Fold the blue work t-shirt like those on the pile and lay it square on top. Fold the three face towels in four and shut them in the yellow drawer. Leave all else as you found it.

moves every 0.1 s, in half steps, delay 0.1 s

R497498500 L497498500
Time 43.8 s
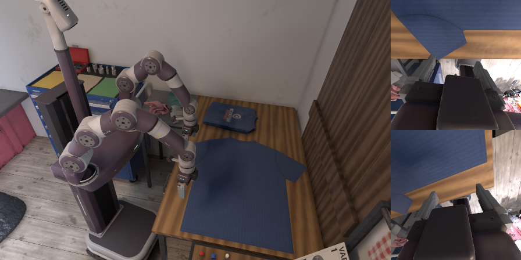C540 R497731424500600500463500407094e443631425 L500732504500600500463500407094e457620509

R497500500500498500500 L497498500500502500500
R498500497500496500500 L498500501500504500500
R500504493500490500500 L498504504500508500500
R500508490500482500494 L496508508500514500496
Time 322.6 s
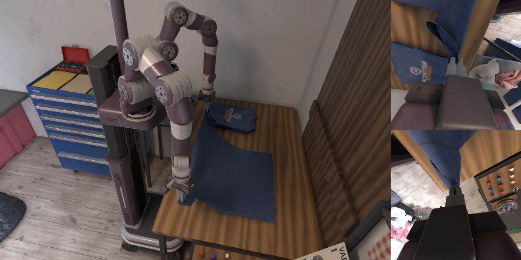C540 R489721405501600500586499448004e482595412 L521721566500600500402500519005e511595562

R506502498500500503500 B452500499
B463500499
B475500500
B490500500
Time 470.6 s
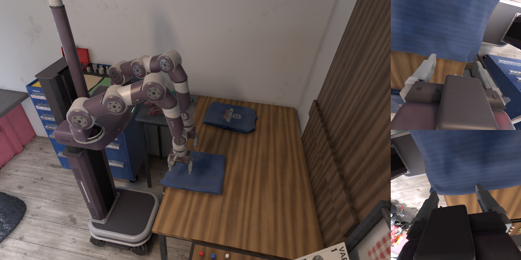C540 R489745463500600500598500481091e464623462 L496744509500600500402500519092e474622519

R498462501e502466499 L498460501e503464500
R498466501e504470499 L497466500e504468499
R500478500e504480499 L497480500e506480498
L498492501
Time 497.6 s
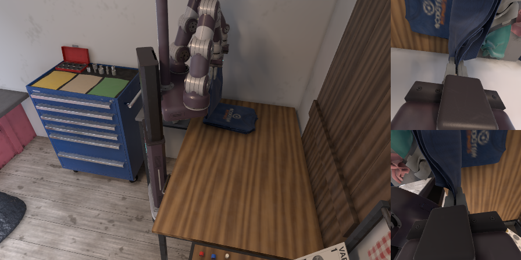C540 R532679589501600499597499474008e517573542 L546679641501600500404501526008e507569615

R470520507 L478520504501504502500
R484512502501502502500 L488512501
R493506500
hold
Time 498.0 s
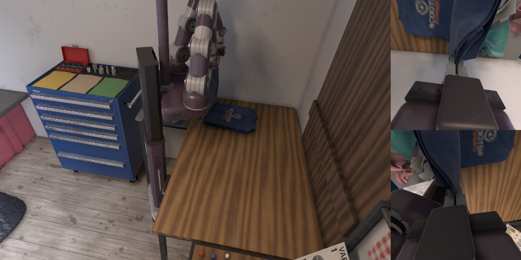C540 R526683591501600500596499471008e515574545 L542683642500600500404500529008e508570617

hold
hold
hold
R499498496
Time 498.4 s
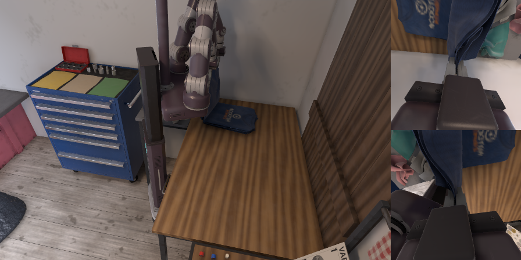C540 R526683591500600500596500471008e515574546 L542683642500600500404500529008e508570617

L499498496500502500500
hold
R499498496
hold
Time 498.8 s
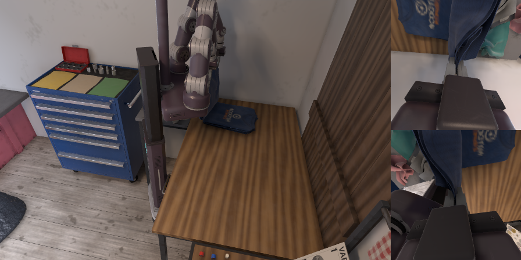C540 R526683591500600500596500471008e515574545 L542683642500600500404500529008e508570617

hold
hold
hold
hold
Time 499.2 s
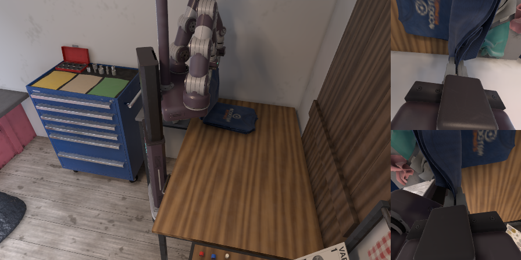C540 R526683591500600500596500471008e515574545 L542683642500600500404500529008e508570617

hold
hold
R500498497 L500498497
R504498499 L503498498
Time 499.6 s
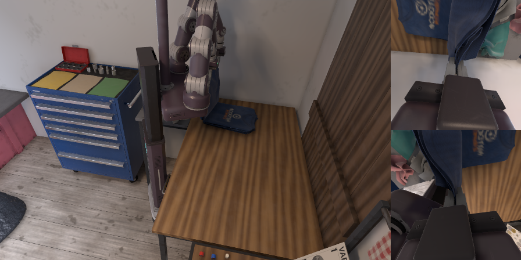C540 R526683591500600500596500471008e515574545 L542683642500600500404500529008e508570617

R509500499500502500500 L509500499
R517506500 L517504500
R523512501 L523510501
R523522498 L523522498
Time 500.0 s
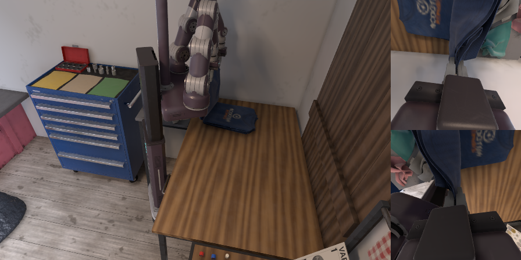C540 R529684591500600500596500471008e517575546 L545684642500600500404500529008e510571618

R522534494 L524532492
R526534488 L526532488502500499500
R532528486 L532528486
R537524483 L535524484
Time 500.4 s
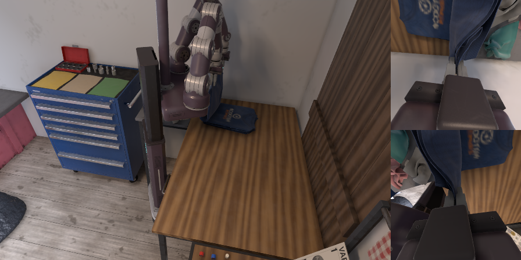C540 R535691590500600500596500471008e521578550 L551691641500600500404500529008e517575621

R540522483 L538522485
R538524485 L538522485
R534526485 L537524486
R534528485 L534526485
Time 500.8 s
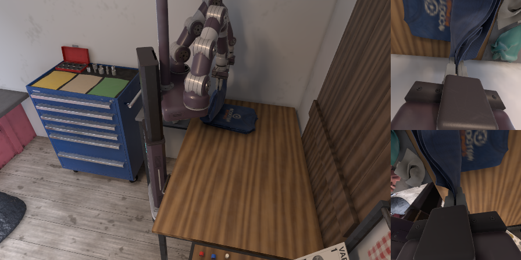C540 R544697587500600500596500471008e527582552 L560697638500600500404500529008e525580621

R534528485 L534528485
R534528485 L534528485
R534530485 L532528486
R532530486 L531530485
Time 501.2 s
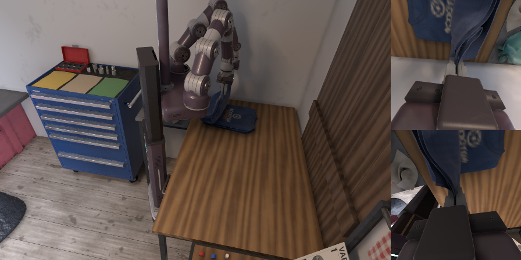C540 R552704585500600500596500471008e533586554 L568704636500600500404500529008e533587621

R531530485 L532530486
R531530488 L532530486
R531532488 L531532488
R531532488 L531532488
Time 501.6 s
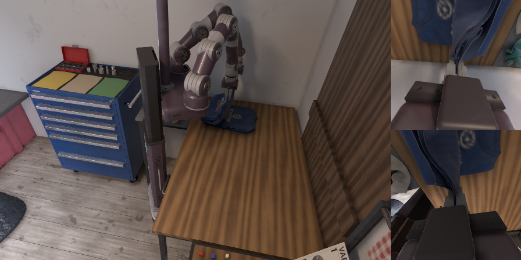C540 R559711582500600500596500471008e540591556 L575711633500600500404500529008e540594621

R529534486 L529532486
R529534486 L528532487
R528532487 L526532488
R523528491 L523528491
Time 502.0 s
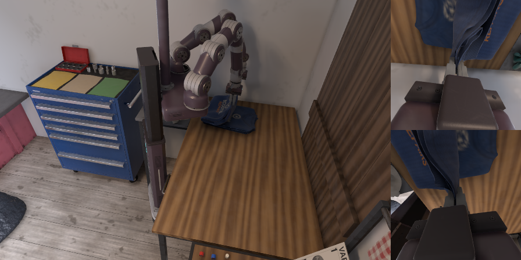C540 R567719580500600500596500471008e547598558 L582719631500600500404500529008e547602620

R517522493 L519522491
R511514495 L510514493
R505508494 L504506495
L500502497
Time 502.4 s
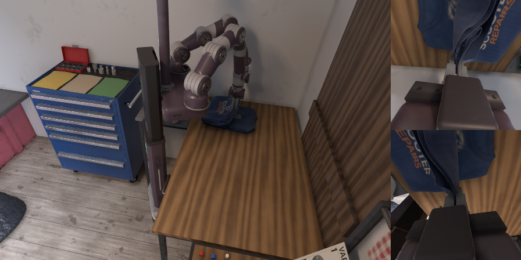C540 R570724579500600500596500471008e551603558 L586724630500600500404500529008e550607619

R499498498
hold
hold
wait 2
R500500497501500502500 L500500497
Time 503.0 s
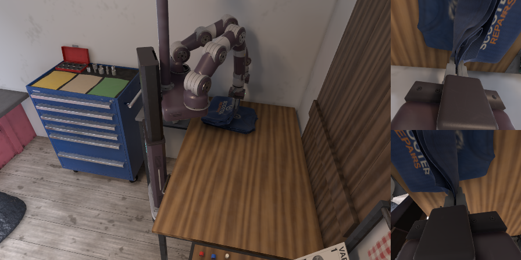C540 R571724579500600500596500471008e551603558 L586724630500600500404500529008e550608619

R503504498 L505502496501500502500
R508510497501502502500 L508508494
R512514493 L510514493501500502500
R516520491502500503500 L514520492501500504500
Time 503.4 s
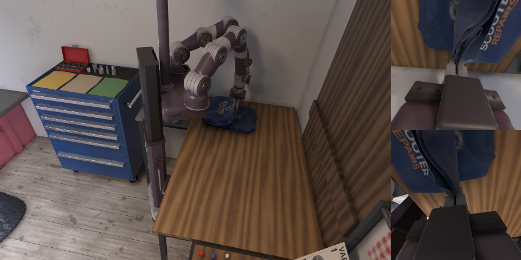C540 R572726578499600500595501470008e553605558 L588726629499600501404499529008e551609618

R519524491 L519524491501500504500
R521526492501500504500 L521526492502500503500
R521526492502500506500 L520526490502500503500
R519526491 L520526490502502503500
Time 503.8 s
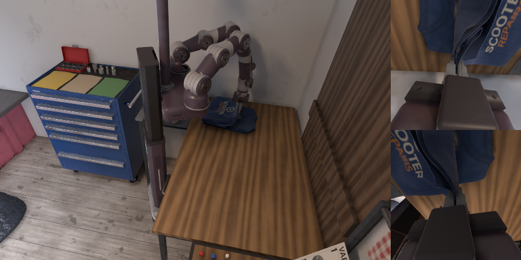C540 R577732577495600501595505471008e558610557 L592732628495600501404495529008e555617617

R519526491502500503500 L520526490502500503500
R519528491502500503500 L519526491501500504500
R520528490502500503500 L519526491501500504500
R520526490501500504500 L519528491502500503500
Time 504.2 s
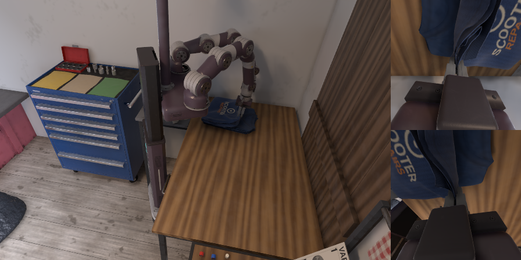C540 R581738575492600503595508471008e563617556 L597738626491600502405491529008e558626615

R519526491502500506500 L519528491502500503500
R517528493504500505500 L519526491502500503500
R519528491502500503500 L519528491502500503500
R517528493502502503500 L516530491501502504500
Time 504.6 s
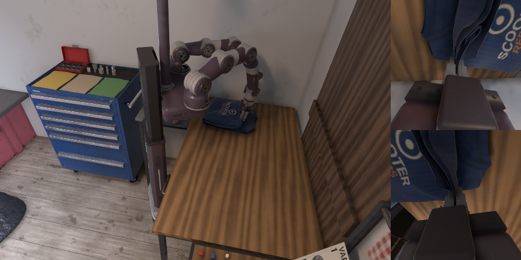C540 R586745574487599504595513471008e567625554 L602745625488599504405487528008e560637614

R515528494502502503500 L514528492501502504500
R512526493501500502500 L514524495501500502500
R509520496501500502500 L509520496
R505512496 L505512496502500499500
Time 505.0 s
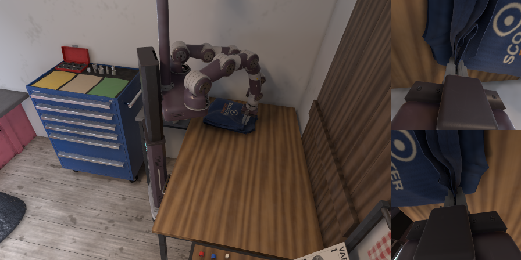C540 R590751573485599505594516471008e571632552 L605751624485599504406484529008e561649612

R500506497500500500500 L503506498
L500504497500500500500
R500500500 L499502498
hold
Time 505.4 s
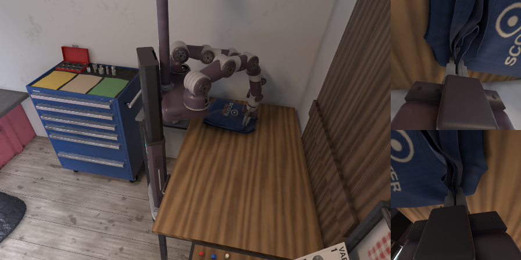C540 R590753572485599505594516471008e571635552 L606752623484599505406483529009e561653611

hold
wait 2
R500498497499500498508 L500500497499500496508
R505498496498500497520 L505500496498500494519
R511496495498500494500 L509498496497500492500
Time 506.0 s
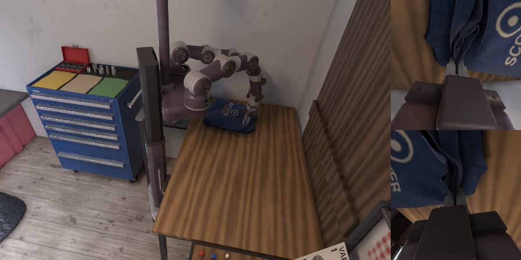C540 R590753572485599505594515471009e571635552 L606752623485599505405485528010e561653611

R515494494497500490520 L514494495497500490521
R516494491496500488500 L514492492496500488500
R517494493496498488507 L514492492496500488507
R514494495497498490500 L511494495497500490500
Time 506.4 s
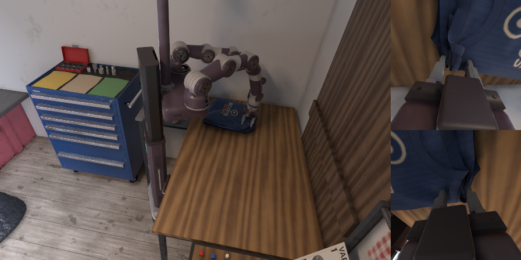C540 R594752571492600502595509471048e571633552 L609752622492600502405492529049e561651612

R508496497 L508496497498500494500
L500498497
hold
hold
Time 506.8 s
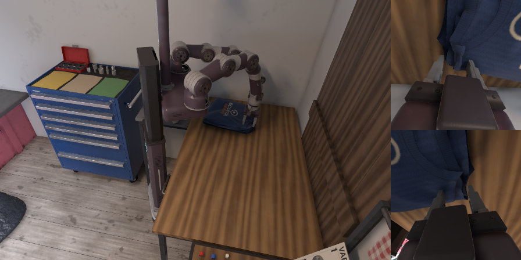C540 R596752571496600501596504471056e571633552 L612752622497600501404497529056e561649612

hold
hold
R497498500 L496498501
hold
R497498500
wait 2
R500498500499500498500 L500496497499500498500
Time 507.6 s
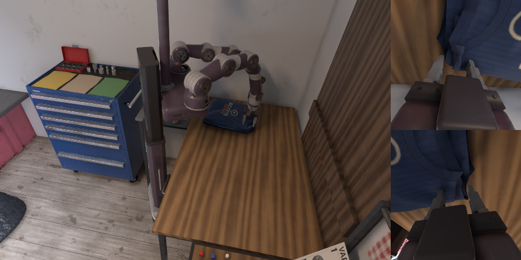C540 R596752571496600501596504471056e571633552 L611752622497600501404497529056e561649612

R504498499498500497500 L502496493
R510498497499500496500 L509496491499500496500
R516498498500502493500 L513498488498502494500
R523498498499502491500 L518498484497502492500
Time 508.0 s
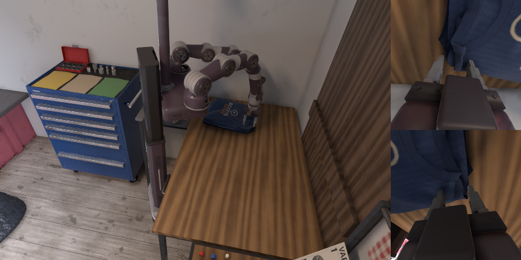C540 R597752571498600500596502471056e571633552 L613751621499600500404499529056e561649612

R529498496496500491500 L524498482499500491500
R534500492497500492500 L531496482499500491500
R536502491498500494500 L533498484498500494500
R531500492498500494500 L528500487498500494500
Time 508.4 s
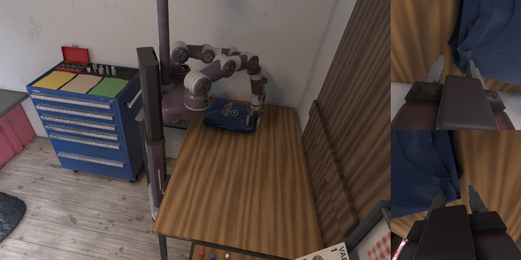C540 R604752570504600498595496470056e572634552 L618751617504600499405504530056e561652610

R522496494498500494500 L520498490
R509490496499500496500 L511488492498500494500
R503480498498500494500 L504480495498500494500
R502468499498500494500 L499468498498500494500
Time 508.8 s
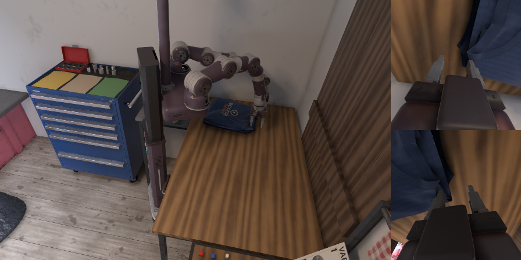C540 R609751569508600497595492471056e573635551 L624751615508600497405508529056e560657609

R502460499498500494500 L499460498498500494500
R502458499498500494500 L499458498498500494500
R499462498499500496500 L499462498499500496500
R497468500 L497468500
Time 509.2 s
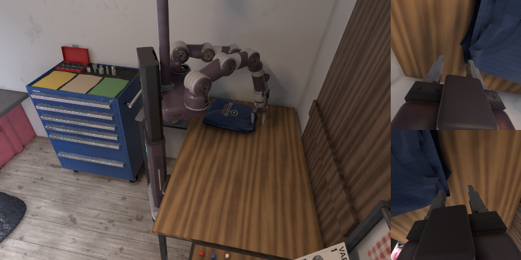C540 R610744569512599496595487471056e571628551 L624743615512599496405513529056e561645609

R496472498 L496472501
R493476500 L492474503
R488476501 L488476504
R484476502 L484478505
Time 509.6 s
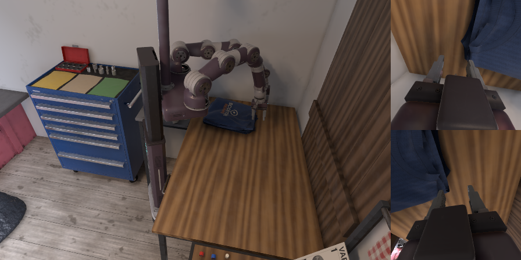C540 R610737569513599496595486471056e569622550 L624737615513599496405514529056e561638610

R481476504 L480476507
R475478503500500503500 L479476508500500503500
R472480503 L476478508
R472480506 L473480510
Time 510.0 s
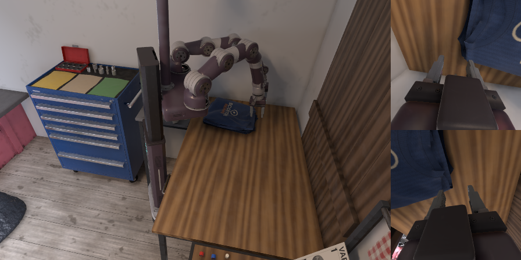C540 R606733569513599496595487471056e567617551 L620733617513599496405513529056e560631611

R469482505501500502500 L468480511501500502500
R466482505 L467482512
R462482505 L465482513
R460486507500500503500 L461484514500500503500
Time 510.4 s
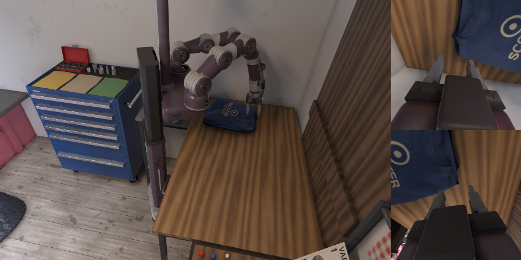C540 R599729571512599497595488471056e563612552 L614729620512599496405513529056e558623612

R460488507 L461486514
R465490506 L468488514501500502500
R471492504 L473492510
R478494501 L479494505
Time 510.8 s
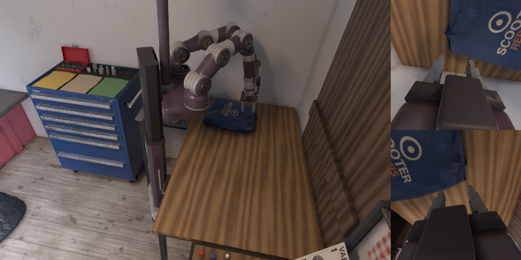C540 R591726573511599496595488471056e559608553 L606726623511599496405512529056e555616615

R486496501e502494506 L488496504e498498501
Le501504502
L497498500
hold
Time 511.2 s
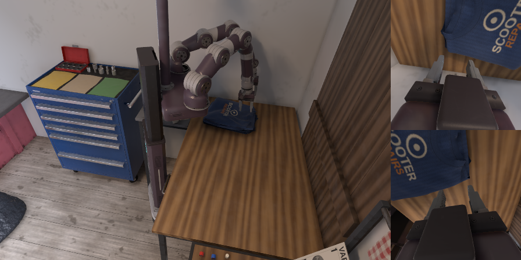C540 R588725573511599496595489471056e558606555 L604725624511599497405511529056e554614616

hold
hold
B494496494
B483489483
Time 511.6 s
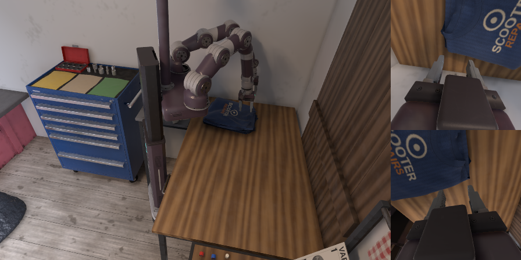C540 R588726573511599496595489470056e558606555 L604725624511599497405511529056e554614616

B472482472
B463476463
B455471455
B450469451
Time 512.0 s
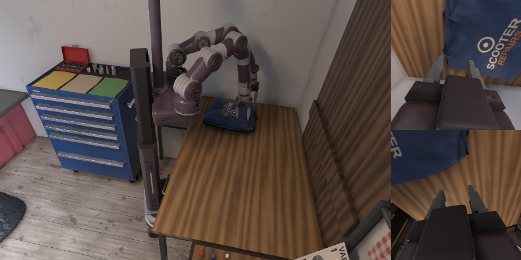C540 R579726550510599495592489462056e549606538 L599725600510599496408511538056e550613599

B449468450
B451469451
B456473457
B463477463
